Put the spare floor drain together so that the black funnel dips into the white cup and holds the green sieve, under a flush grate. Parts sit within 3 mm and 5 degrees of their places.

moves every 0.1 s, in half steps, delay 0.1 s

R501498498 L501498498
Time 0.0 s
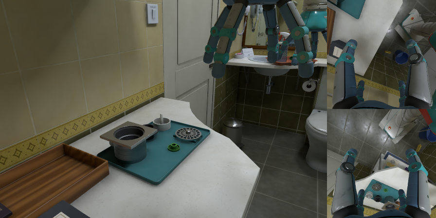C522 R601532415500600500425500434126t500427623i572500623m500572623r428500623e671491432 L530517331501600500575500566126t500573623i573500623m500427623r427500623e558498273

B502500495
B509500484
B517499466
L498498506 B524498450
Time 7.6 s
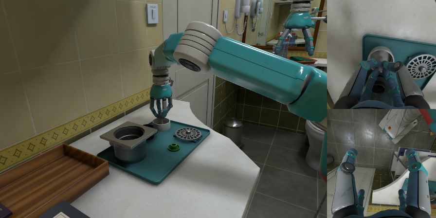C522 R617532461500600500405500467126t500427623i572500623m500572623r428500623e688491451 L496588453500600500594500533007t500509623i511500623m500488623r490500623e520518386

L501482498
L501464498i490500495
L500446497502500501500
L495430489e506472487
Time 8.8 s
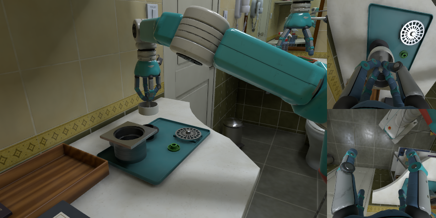C522 R617532461500600500405500467126t500427623i572500623m500572623r428500623e688491451 L483563427500600500594500533007t500509623i511500623m500488623r490500623e516512361

L455496411
L459500417
L463504425
L473508441
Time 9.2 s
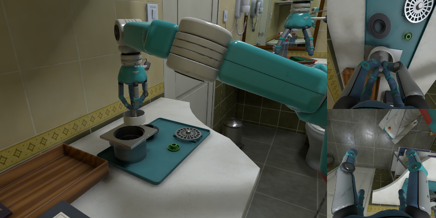C522 R617532461500600500405500467126t500427623i572500623m500572623r428500623e688491451 L474563409500600500594500533007t500509623i511500623m500488623r490500623e514517348

L484514467
L493514485
hold
L500500497
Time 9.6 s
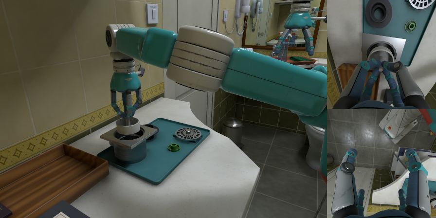C522 R617532461500600500405500467126t500427623i572500623m500572623r428500623e688491451 L472566404500600500595500533007t500509623i511500623m500488623r490500623e514518345

hold
hold
L504510498
L504526498
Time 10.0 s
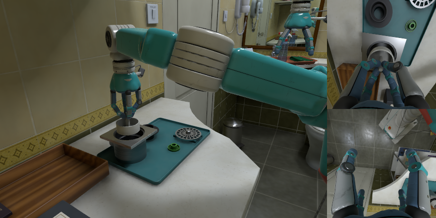C522 R617532461500600500405500467126t500427623i572500623m500572623r428500623e688491451 L472567404500600500594500533007t500509623i511500623m500488623r490500623e514519344

L502538497
L501544498
L501546498
L501546498
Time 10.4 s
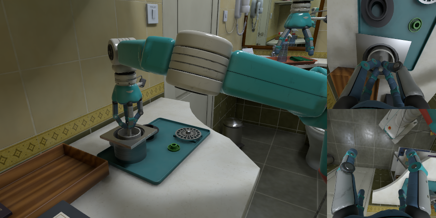C522 R617532461500600500405500467126t500427623i572500623m500572623r428500623e688491451 L472577404500600500594500533007t500509623i511500623m500488623r490500623e513521344

L501538498
L501528498
L501518498t500493497m501510495r509500495
L500510500
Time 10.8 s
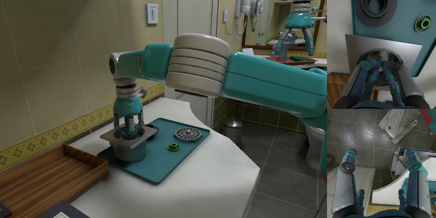C522 R617532461500600500405500467126t500427623i572500623m500572623r428500623e688491451 L472585404500600500594500533007t500509623i511500623m500488623r490500623e513522344

L500504500
hold
L501498498t500493496m501511495
hold
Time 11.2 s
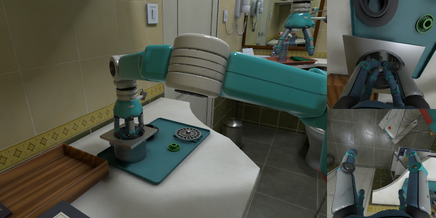C522 R617532461500600500405500467126t500427623i572500623m500572623r428500623e688491451 L472585404500600500594500533007t500508624i511500623m500488623r490500623e513522344

Lt500495497i492500496m501509496r507500496
L501496498t500498499i497500499m500503499r503500499
L501494498t500501500i501500500m500499500r499500500
L501486498t500502500i502500500m500498500r498500500
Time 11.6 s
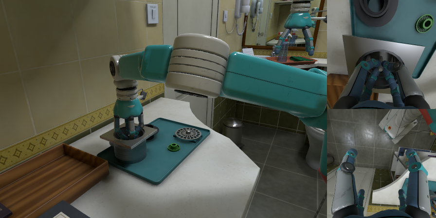C522 R617532461500600500405500467126t500427623i572500623m500572623r428500623e688491451 L472585404500600500594500533009t500509624i512500624m500487624r489500623e513522344

L501474498t500503500i503500500m500497500r497500500
L500456500502502501500t500504500i504500500m500496500r496500500
L500446503t500513500i511500500m500489500r488500500
L507454515500502500500t500520500i519500500m500481500r481500500
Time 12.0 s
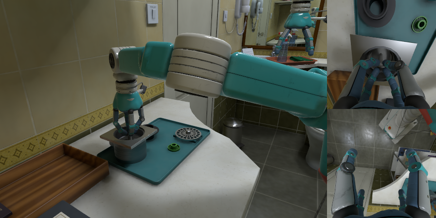C522 R617532461500600500405500467126t500427623i572500623m500572623r428500623e688491451 L472577404500600501595500532019t500515624i516500624m500483624r485500623e513521343

L514470532500504500500t500525499i525500499m500475499r475500500
L523484558500508500500i519500499m500482499
L532494576498510499500m500490499
L535498586500512500500
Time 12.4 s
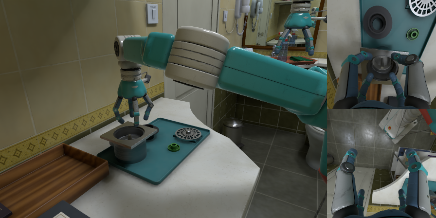C522 R617532461500600500405500467126t500427623i572500623m500572623r428500623e688491451 L477573416500600500596500527064t500539623i538500623m500461623r462500623e513518353

L536498584500512500500t500501500
L528504567500508500500
L521514547500506500500
L511532525
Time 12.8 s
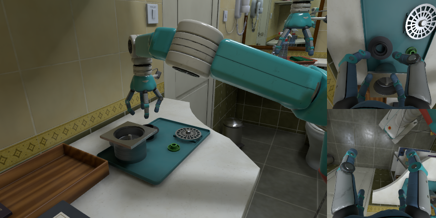C522 R617532461500600500405500467126t500427623i572500623m500572623r428500623e688491451 L483575431500600500598500520066t500540623i540500623m500460623r460500623e514517366

L505548511e499508512
L502548501e498508506
L501534498502502501500e497508500
L501518498e498506499
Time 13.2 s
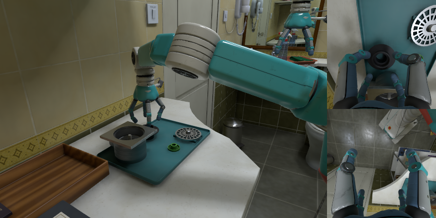C522 R617532461500600500405500467126t500427623i572500623m500572623r428500623e688491451 L484585433500600500598500519066t500540623i540500623m500460623r460500623e514519368

L500504497
hold
hold
L500498497
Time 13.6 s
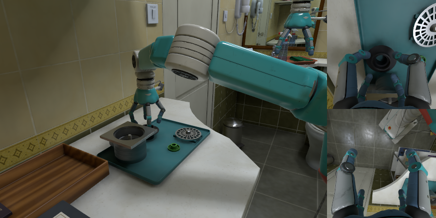C522 R617532461500600500405500467126t500427623i572500623m500572623r428500623e688491451 L483586433499600500598500519066t500540623i540500623m500460623r460500623e514519367

L500504497
L500508497500500497500
L501508498
L500508500
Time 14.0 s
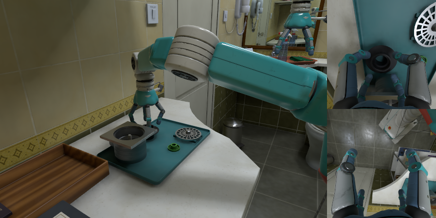C522 R617532461500600500405500467126t500427623i572500623m500572623r428500623e688491451 L483588433501600500598499519066t500540623i540500623m500460623r460500623e514520368

L500508500
L500508497
L500508497
L500506497
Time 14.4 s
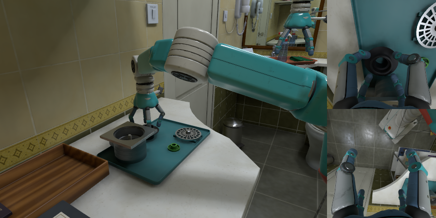C522 R617532461500600500405500467126t500427623i572500623m500572623r428500623e688491451 L483590433501600500598499519066t500540623i540500623m500460623r460500623e513521368

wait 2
Lm500501500r501500500
Lt500495500i495500500m500505500r505500500
hold
Lt500495500m500505500r505500500
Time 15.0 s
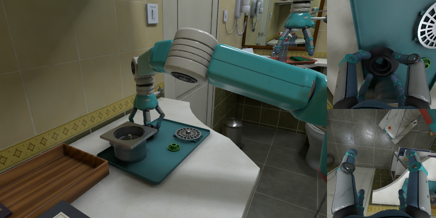C522 R617532461500600500405500467126t500427623i572500623m500572623r428500623e688491451 L483591433501600500598499519060t500536623i537500623m500463623r463500623e513521368

Lt500495500i496500500m500505500r505500500
Lt500495500i496500500m500505500r505500500
Lt500495500i496500500m500505500r505500500
Lt500495500i496500500m500505500r505500500
Lt500501500i496500500m500499500r505500500
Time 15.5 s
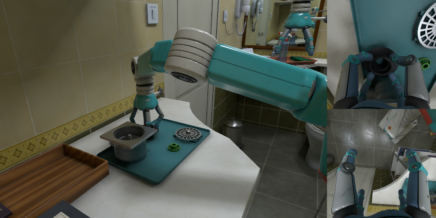C522 R617532461500600500405500467126t500427623i572500623m500572623r428500623e688491451 L483591433501600500598499519049t500531623i533500623m500468623r469500623e513521368

Lt500498499i498500500m500502499r503500499
Lt500495498i493500498m500508497r507500497
Lt500490497i488500497m500514496r512500496
Lt500490497i486500496m500515496r514500496
Lm500514496r513500496
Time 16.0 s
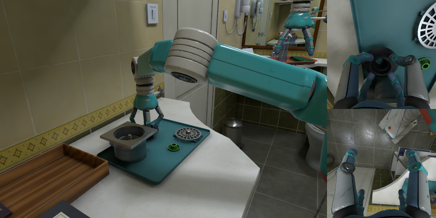C522 R617532461500600500405500467126t500427623i572500623m500572623r428500623e688491451 L483591433501600500598499519047t500530623i532500623m500469623r471500623e513521368

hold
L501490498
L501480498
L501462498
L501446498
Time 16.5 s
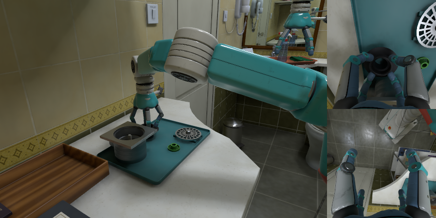C522 R617532461500600500405500467126t500427623i572500623m500572623r428500623e688491451 L483588433501600500598499519047t500530623i532500623m500469623r471500623e514520368

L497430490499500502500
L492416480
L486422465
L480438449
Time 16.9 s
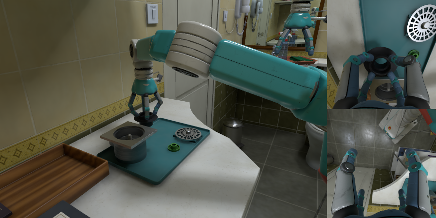C522 R617532461500600500405500467126t500427623i572500623m500572623r428500623e688491451 L482573430500600500598500519036t500525621i526500621m500476621r477500621e514516363

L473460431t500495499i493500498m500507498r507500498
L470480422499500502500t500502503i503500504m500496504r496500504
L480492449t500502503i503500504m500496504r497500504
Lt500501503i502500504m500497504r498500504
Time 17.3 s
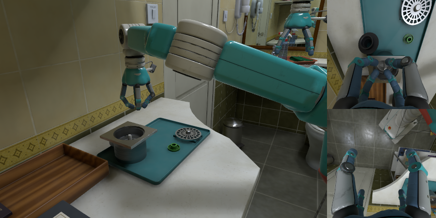C522 R617532461500600500405500467126t500427623i572500623m500572623r428500623e688491451 L476566415500600500598500519026t500521621i520500621m500482621r482500621e514517353

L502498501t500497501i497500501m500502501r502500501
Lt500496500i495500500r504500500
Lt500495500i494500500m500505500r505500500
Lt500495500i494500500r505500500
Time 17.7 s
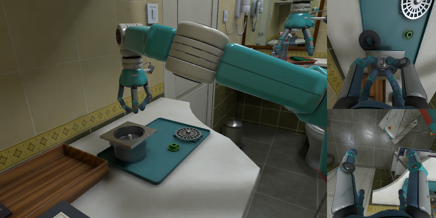C522 R617532461500600500405500467126t500427623i572500623m500572623r428500623e688491451 L476566415500600499598500519024t500519623i519500623m500481623r483500623e514517353

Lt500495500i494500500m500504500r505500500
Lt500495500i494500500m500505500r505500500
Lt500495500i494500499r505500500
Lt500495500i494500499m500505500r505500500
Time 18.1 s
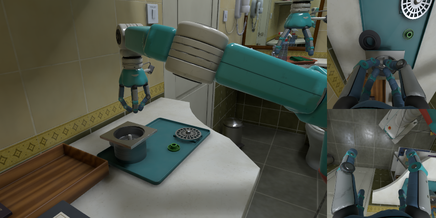C522 R617532461500600500405500467126t500427623i572500623m500572623r428500623e688491451 L476566415500600499598500519014t500513623i512500624m500486623r488500623e514517353

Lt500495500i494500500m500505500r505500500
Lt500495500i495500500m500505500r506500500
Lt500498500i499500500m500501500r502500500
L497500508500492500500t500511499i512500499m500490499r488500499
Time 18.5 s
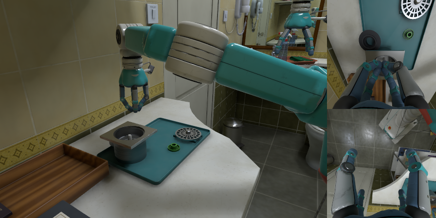C522 R617532461500600500405500467126t500427623i572500623m500572623r428500623e688491451 L476566415500600499598500519005t500509624i507500624m500490624r492500624e514517353

L494506523500482500500t500518499i521500499m500482499r479500499
L491510530500474500500t500526500i528500500m500475500r472500500
L490510532500468500500t500527500i530500500m500472500r470500500
L490508532503464500500i521500500m500479500r479500500
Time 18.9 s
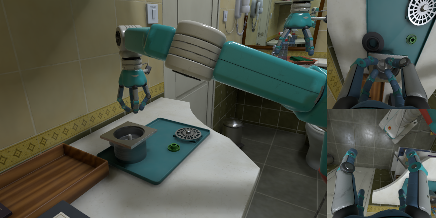C522 R617532461500600500405500467126t500427623i572500623m500572623r428500623e688491451 L474568420500600499594500533043t500529624i527500623m500473623r473500624e514517360

L490510532503464500500m500487500
L491514530500464500500
L491520530500464500500
L493524524502472501500t500501500
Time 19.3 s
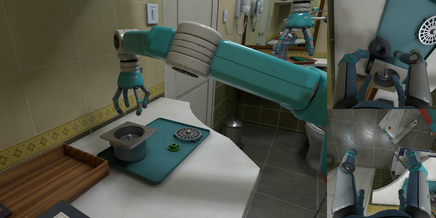C522 R617532461500600500405500467126t500427623i572500623m500572623r428500623e688491451 L472571428500600500582500558074t500544623i543500623m500456623r457500623e515518369

L497528515502484501500
L498520506500492500500
hold
hold
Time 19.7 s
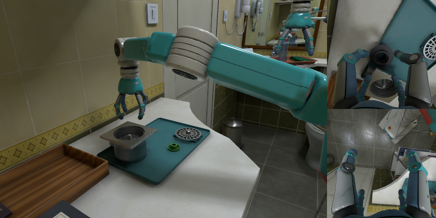C522 R617532461500600500405500467126t500427623i572500623m500572623r428500623e688491451 L471577431500600500574500567075t500544623i544500623m500456623r456500623e514520372

hold
hold
L501500498
L501504498
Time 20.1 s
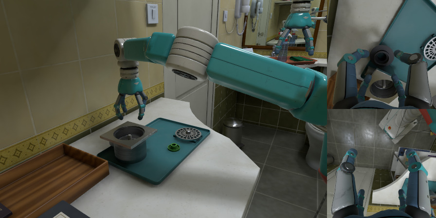C522 R617532461500600500405500467126t500427623i572500623m500572623r428500623e688491451 L471577431500600500574500567075t500544623i544500623m500456623r456500623e514520372

L502508497
L501510498
L501508498
L501508498
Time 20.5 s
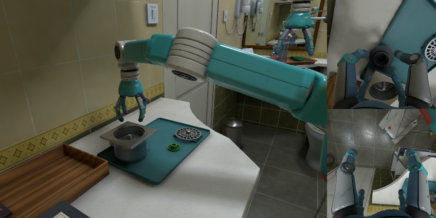C522 R617532461500600500405500467126t500427623i572500623m500572623r428500623e688491451 L471579431500600500574500567075t500544623i544500623m500456623r456500623e514521372

L500508497
L500508497
L501506498
L501508498
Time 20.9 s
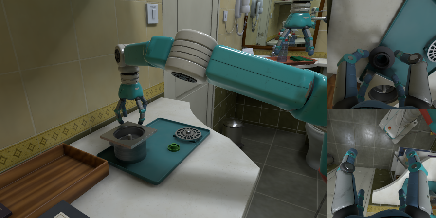C522 R617532461500600500405500467126t500427623i572500623m500572623r428500623e688491451 L471581431500600500574500567075t500544623i544500623m500456623r456500623e514522372

L501508498
L501508498
L501508498
L501508498
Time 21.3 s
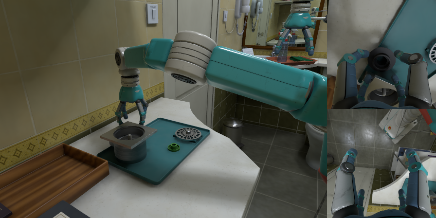C522 R617532461500600500405500467126t500427623i572500623m500572623r428500623e688491451 L471584431500600500574500567075t500544623i544500623m500456623r456500623e514523372

L500508500
L500508500
L501506498
L501508498
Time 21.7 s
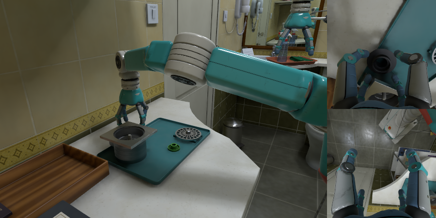C522 R617532461500600500405500467126t500427623i572500623m500572623r428500623e688491451 L471586431500600500574500567075t500544623i544500623m500456623r456500623e513523372

L500508497
L501508498
L501508498
L501508498
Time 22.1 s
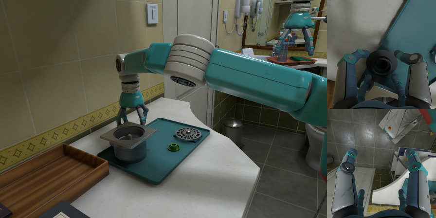C522 R617532461500600500405500467126t500427623i572500623m500572623r428500623e688491451 L471589431500600500574500567075t500544623i544500623m500456623r456500623e513524372

L501508498
L501508498
hold
hold
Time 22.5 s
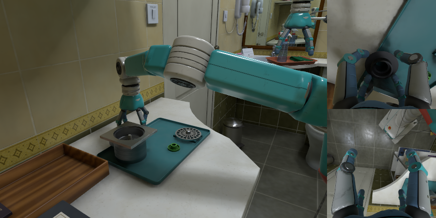C522 R617532461500600500405500467126t500427623i572500623m500572623r428500623e688491451 L471591431500600500574500567075t500544623i544500623m500456623r456500623e513525372

hold
L500498500t500495500i495500500m500505500r505500500
hold
Lt500495500i495500500m500505500r505500500
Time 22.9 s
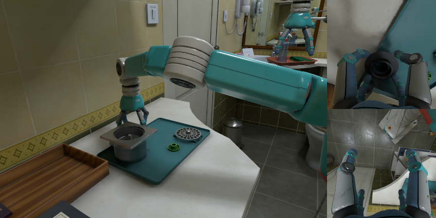C522 R617532461500600500405500467126t500427623i572500623m500572623r428500623e688491451 L471591431500600500574500567071t500542623i542500623m500458623r458500623e513525372

L501496498t500495500i495500500m500505500r505500500
Lt500495500i495500500m500505500r505500500
Lt500495500i495500500m500505500r505500500
Lt500495500i495500500m500502500r502500500
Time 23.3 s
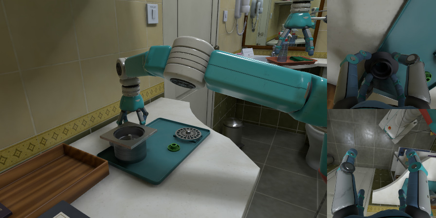C522 R617532461500600500405500467126t500427623i572500623m500572623r428500623e688491451 L471591431500600500574500567060t500536623i537500623m500463623r463500623e513525372

Lt500495500i495500500m500499500r500500499
Lt500495500i495500500r499500500
Lt500495500i495500500m500499500
Lt500495500i495500500
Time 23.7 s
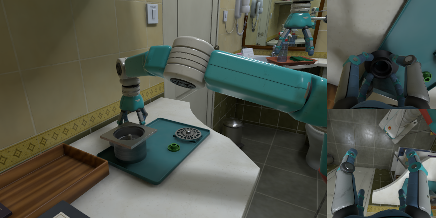C522 R617532461500600500405500467126t500427623i572500623m500572623r428500623e688491451 L471591431500600500574500567054t500530623i531500623m500463623r464500623e513525372

Lt500495500i495500500
Lt500495500i495500500
Lt500495500i495500500
Lt500499500i495500500
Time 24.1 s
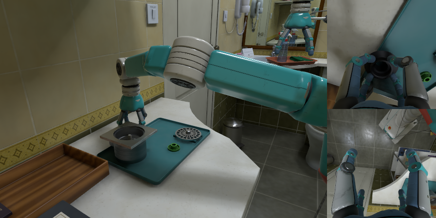C522 R617532461500600500405500467126t500427623i572500623m500572623r428500623e688491451 L471591431500600500574500567049t500525624i526500623m500463623r463500623e513525372

Lt500498499i498500499m500503499r503500499
Lt500495498i493500497m500509498r509500498
Lt500491496i489500495m500514496r514500496
Lt500490496i487500495m500515497r515500497
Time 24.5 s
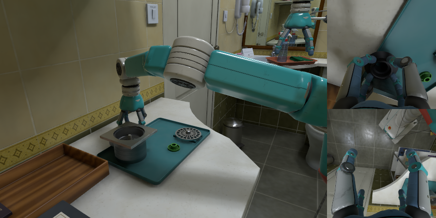C522 R617532461500600500405500467126t500427623i572500623m500572623r428500623e688491451 L471591431500600500574500567047t500524623i524500623m500464623r464500623e513525372

hold
L502496501m500515497r514500497
L507494510e505494511
L513492519e506494516
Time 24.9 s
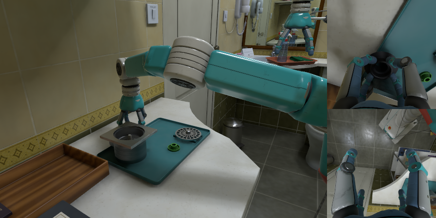C522 R617532461500600500405500467126t500427623i572500623m500572623r428500623e688491451 L472591431500600500574500567045t500523623i523500622m500464623r465500623e513525373

L517492524e506496519
L520496527
L523496526
L522498521
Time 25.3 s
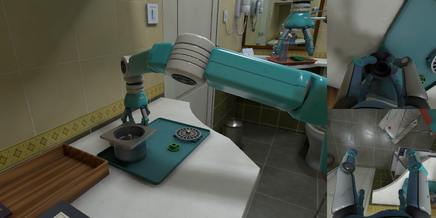C522 R617532461500600500405500467126t500427623i572500623m500572623r428500623e688491451 L475590437500600500574500567045t500523623i523500623m500464623r465500623e515524377

L518500513
L511502508
L505500503
hold
